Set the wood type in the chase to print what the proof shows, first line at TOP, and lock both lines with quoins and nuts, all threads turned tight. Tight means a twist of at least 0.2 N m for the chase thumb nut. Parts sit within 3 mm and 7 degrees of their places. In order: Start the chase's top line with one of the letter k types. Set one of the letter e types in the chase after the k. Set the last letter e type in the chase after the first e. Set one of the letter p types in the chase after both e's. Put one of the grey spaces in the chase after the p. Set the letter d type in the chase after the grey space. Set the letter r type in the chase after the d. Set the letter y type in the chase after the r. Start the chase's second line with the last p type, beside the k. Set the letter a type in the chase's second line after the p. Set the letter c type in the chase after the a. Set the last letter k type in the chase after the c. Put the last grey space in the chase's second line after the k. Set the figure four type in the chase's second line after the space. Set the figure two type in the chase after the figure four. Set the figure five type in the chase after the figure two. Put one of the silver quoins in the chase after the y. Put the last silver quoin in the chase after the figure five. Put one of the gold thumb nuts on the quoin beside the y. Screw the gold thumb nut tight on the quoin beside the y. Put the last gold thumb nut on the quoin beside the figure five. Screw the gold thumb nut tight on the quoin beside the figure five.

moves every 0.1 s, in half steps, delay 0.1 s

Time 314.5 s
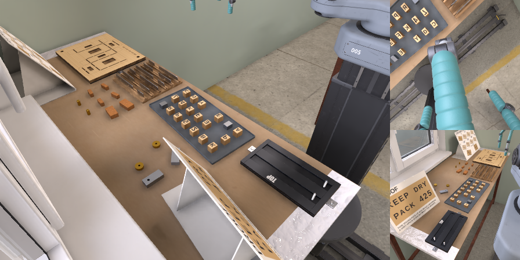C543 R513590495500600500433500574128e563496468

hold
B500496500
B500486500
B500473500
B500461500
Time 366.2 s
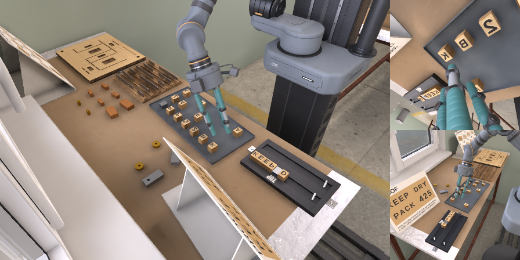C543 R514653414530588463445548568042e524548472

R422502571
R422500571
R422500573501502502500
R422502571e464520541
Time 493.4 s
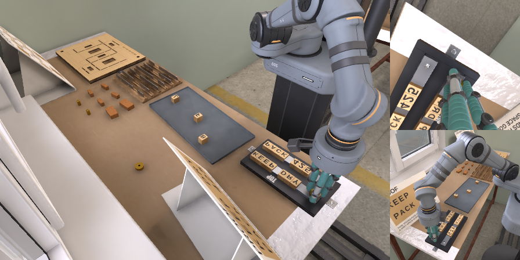C543 R575660356501600502535501406024e566552403

R500500500501608504500
R500500500501608504500
R500500500501608502500e498510501
R500500500501606502500
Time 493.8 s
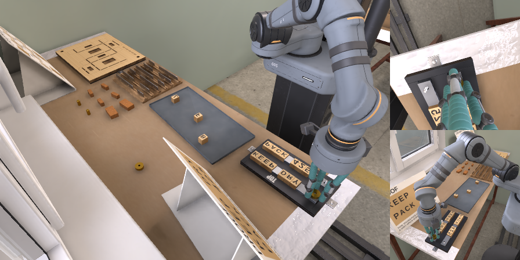C543 R575660356501600502446502416024e566553404

R500500500501608502500
R500500500501608502500
R500500500501608504504
R500500500501608504500
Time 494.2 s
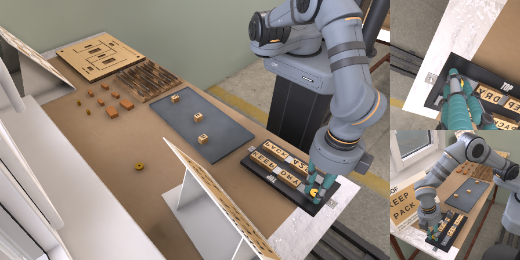C543 R575660356501600501404501472024e566553404

R500500500501606502500
R500500500501608502500
R500500500501608502500
R502500499501608502500e498508505
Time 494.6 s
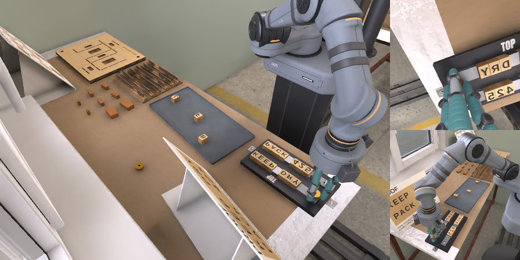C543 R574660356501600502420499560024e566554404

R503500501499608503500
R503500501499608503500
R502500499501608502500
R502500499501606504500
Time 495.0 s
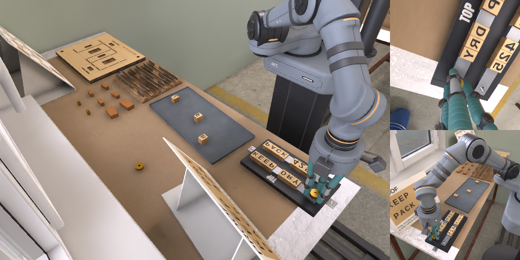C543 R574660356501600501480499598024e565554405

R502500499501606504500
R502500499501608502500
R502500499501608502500
R502500499501608502500
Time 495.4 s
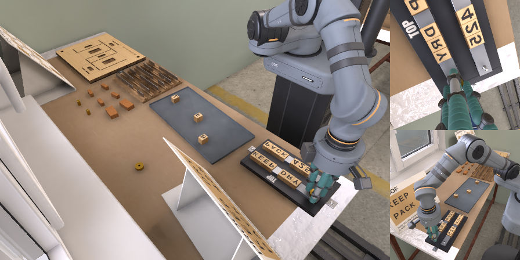C543 R574660356501600502559498581024e565555404

R502500499499606503500
R502500499499600503500
R502500499501562502500
hold
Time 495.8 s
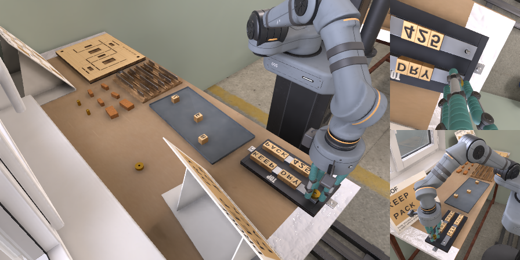C543 R574660356500600502599499517024e565555405

hold
R502500499500500500500
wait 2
R502500499500500500510
Re500506500
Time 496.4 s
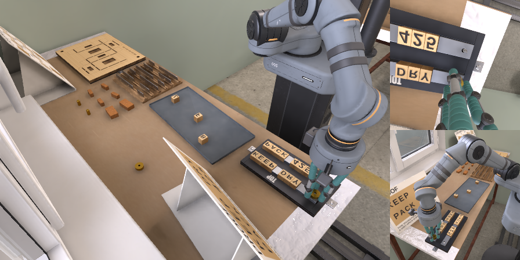C543 R574660356500600502599499515024e565555405

hold
hold
R498500501500492500500
R500500500499454498500
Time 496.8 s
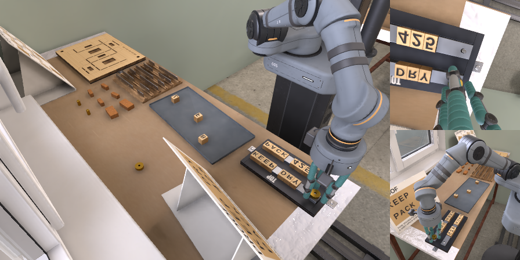C543 R575660356500600502598500518035e565556405

R500500500499412498500
R500500500499394498500
R500500500499394498500
R500500500501394497500
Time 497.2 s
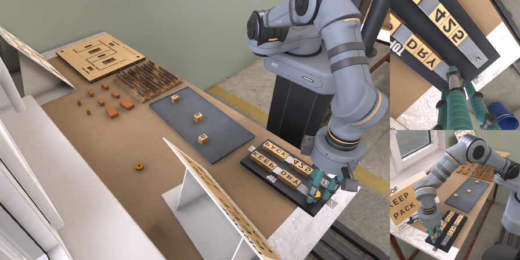C543 R575660356501600501569499573035e565555405

R500500500501392497500
R500500500499394498500
R498500501499392498500e499500503
R498500501499392498500
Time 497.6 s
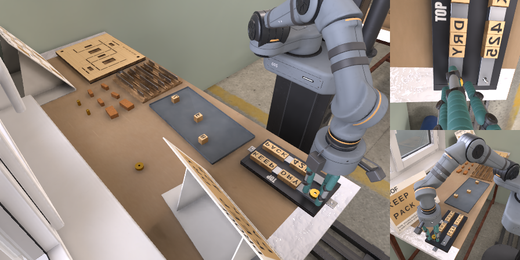C543 R575660356501600502494498600035e566554404

R500500500499394498500
R500500500499394498500
R500500500499394498500
R500500500499394498500
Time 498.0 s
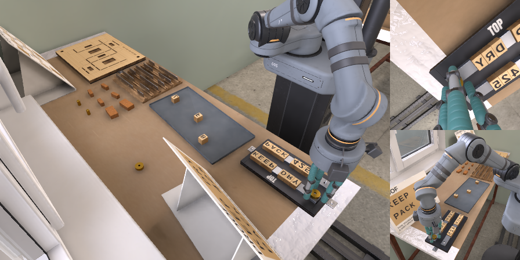C543 R575660356501600501423500564035e566554404

R500500500502392499500
R500500500502392499500
R499500498499394498500e498506501
R500500500499392498500
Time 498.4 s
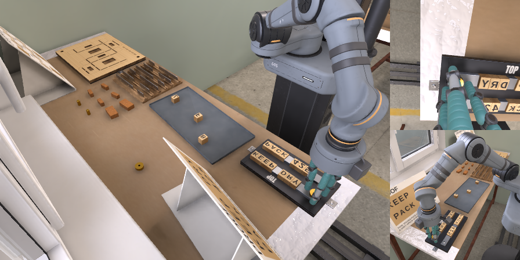C543 R575660356500600502401500487035e566553403

R500500500499392498500
R502500499501392497500
R500500500501394497500
R498500501499394498500
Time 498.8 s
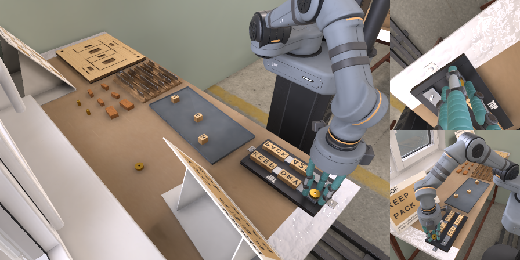C543 R575660356501600502451502413035e566553403

R500500500499392498500
R502500499500392500500
R500500500500392500500
R498500501501392497500
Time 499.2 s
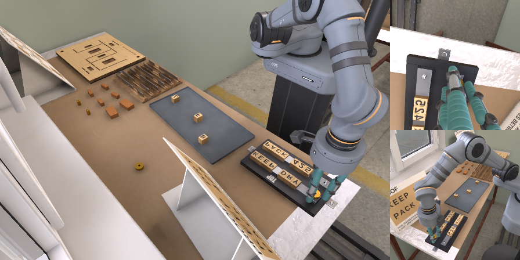C543 R575660356500600501521501402035e566552403

R500500500501394497500
R502500499499394498500
R502500499499400498500e499502504
R498500501500438500500
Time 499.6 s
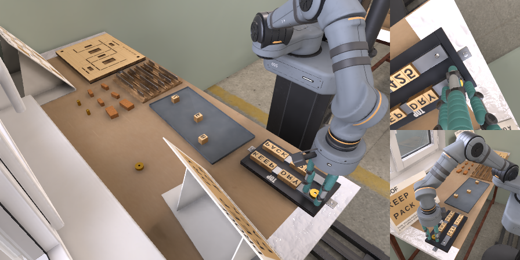C543 R575660356501600502585500448035e567552403

R498500501500478500500
hold
R500500500500502500489
R500500500
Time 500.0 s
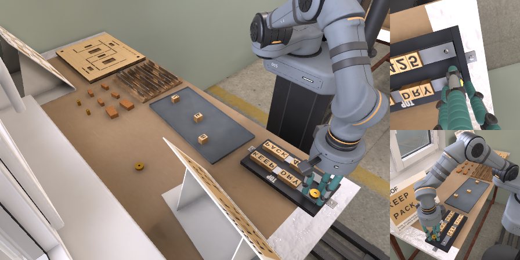C543 R575660356500600502594500465035e566552403

R500500500500500500500
hold
R500500500500508500490
R501500502500546500490
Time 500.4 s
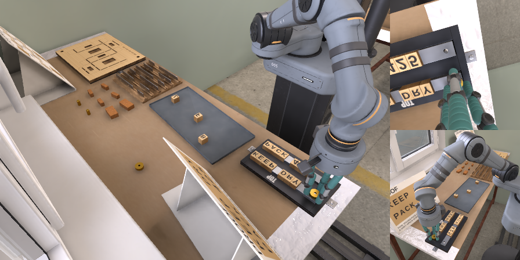C543 R575660356500600502593500464025e566552403

R501500502501586502490
R503500501501604502500
R503500501501608502500
R503500501501608502500
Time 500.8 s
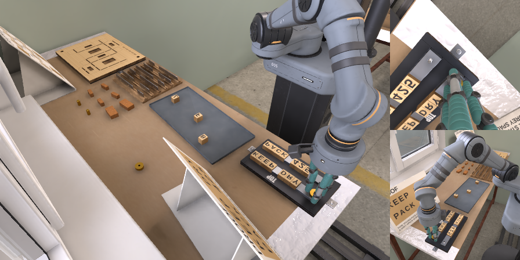C543 R574660356500600502553501415024e566552403

R503500501501608502500
R503500501501608502500e499506503
R502500499501608502500
R502500499501606502500
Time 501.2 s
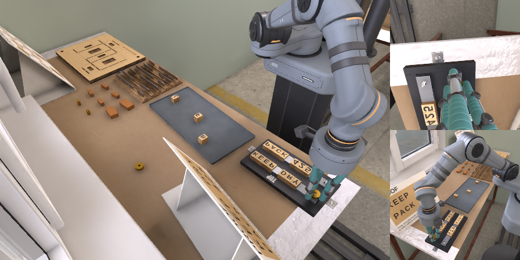C543 R574660356500600501473502404024e566553403

R502500499501606502500
R502500499501608502500
R502500499501608502500
R502500499501608502500
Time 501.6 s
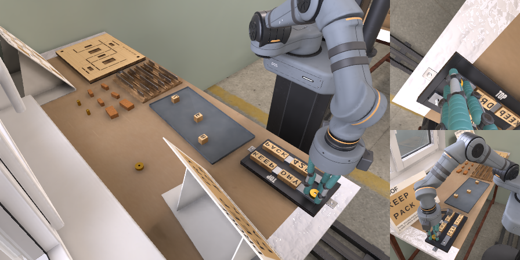C543 R574660356501600502412501453024e566553403

R502500499501608502500
R502500499501608502500e498508505
R502500499499606503500
R501500497499608503500
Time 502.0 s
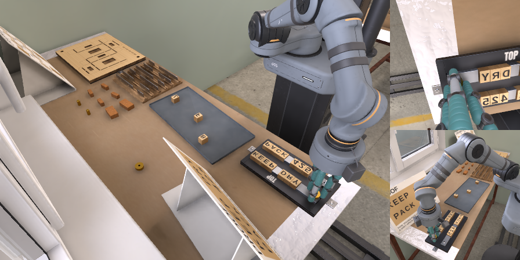C543 R575660356501600502406500534024e566554404

R501500497501606502500
R501500497501608502500
R499500498501608502500
R499500498499608503500
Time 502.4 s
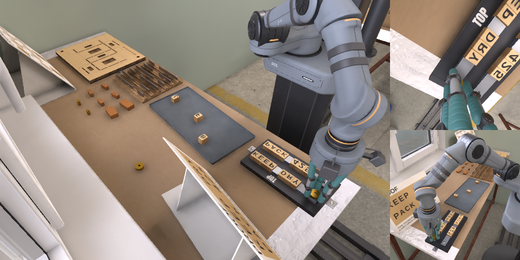C543 R575660356501600502460499592024e566554404

R500500500499608504500
R500500500501608504500
R500500500501606502500
R500500500501608502500e498508505
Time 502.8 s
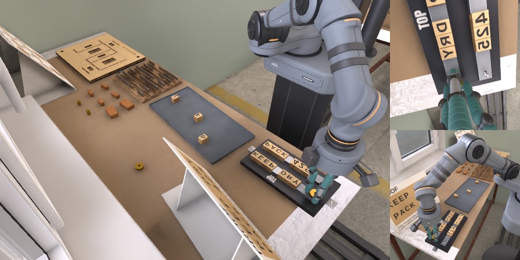C543 R575660356501600501549498587024e565554404

R500500500501608504500
R500500500501608504500
R500500500501600502500
R500500500501562502500
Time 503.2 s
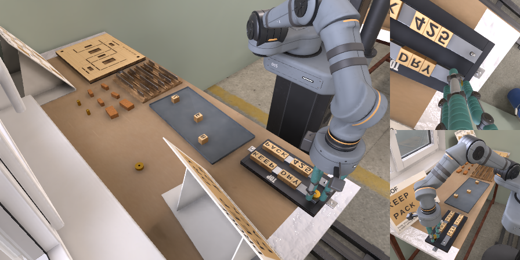C543 R575660356501600502594499533024e565556405

hold
hold
hold
R500500500500500500510
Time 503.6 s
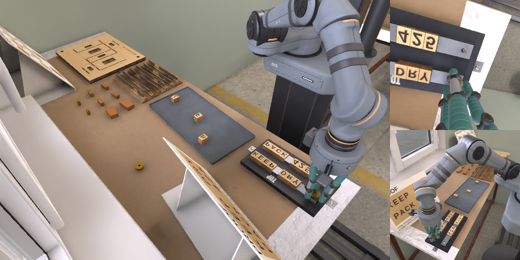C543 R575660356501600502599499516024e565556405

hold
hold
hold
R500500500500476500500
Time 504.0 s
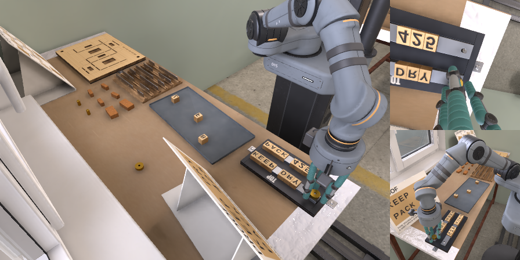C543 R575660356501600501599499516035e565556405

R500500500500434500500
R500500500499406498500
R500500500501396497500
R500500500499394498500
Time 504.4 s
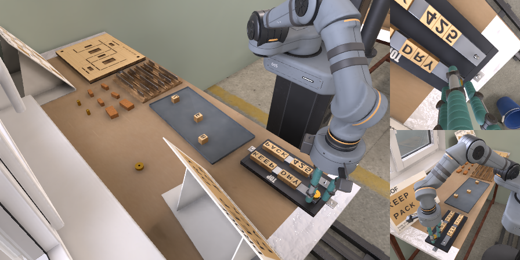C543 R575660356501600502577498564034e565555405

R500500500499394498500
R501500502499394498500
R500500500499396498500
R498500501499396498500
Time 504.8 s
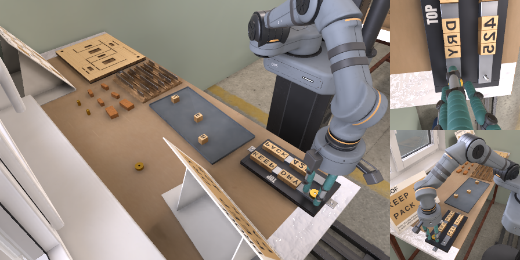C543 R575660356501600501506498600034e566554404

R500500500500396500500e502504499
R500500500500396500500
R500500500501396497500
R500500500501396497500
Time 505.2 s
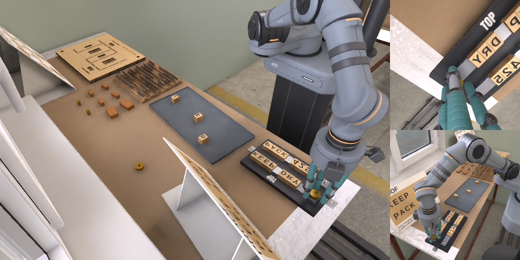C543 R575660356500600501433499574034e566554404

R499500498499394498500
R500500500499394498500
R501500502501394497500
R500500500501396497500
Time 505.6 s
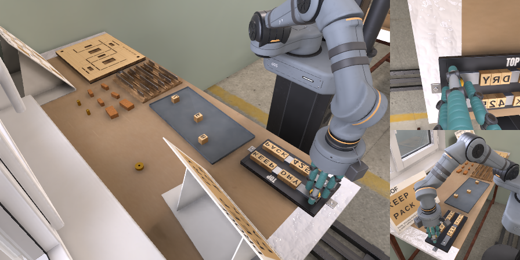C543 R575660356500600501400500502034e566553404

R499500498499396498500
R500500500499396498500
R501500502500396500500e501502504
R500500500500396500500
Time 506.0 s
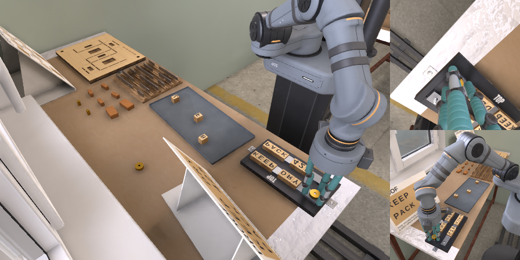C543 R575660356501600501429501430034e566553403

R500500500501396497500
R500500500501394497500
R500500500499394498500
R500500500499394498500
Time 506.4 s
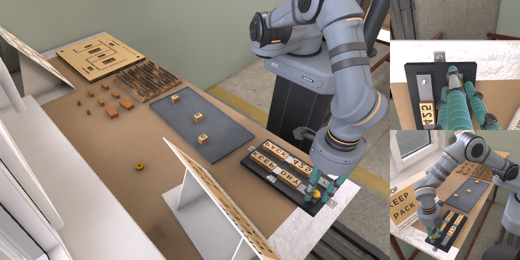C543 R575660356501600502501502400034e566553403

R500500500500396500500
R500500500500420500500
R500500500500462500500
hold
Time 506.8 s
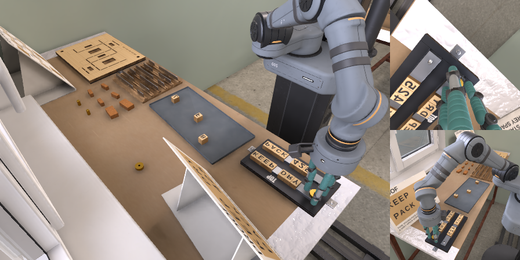C543 R575660356500600502563501423034e567552403

hold
R500500500500502500489
hold
hold
hold
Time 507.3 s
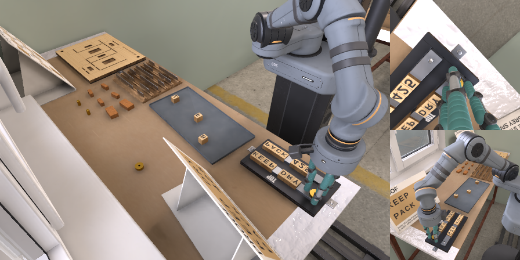C543 R575660356500600502563501422029e567552403

R502500499
hold
R502500499500524500490
R502500499500566500490
R502500499501594502490e498510505
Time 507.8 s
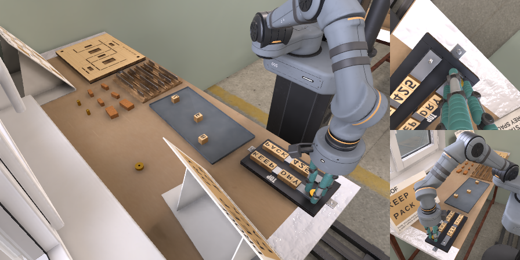C543 R574660356500600502551501414025e566552403

R502500499501604502500
R502500499500604500500
R501500497498604501500
R499500498499604503500
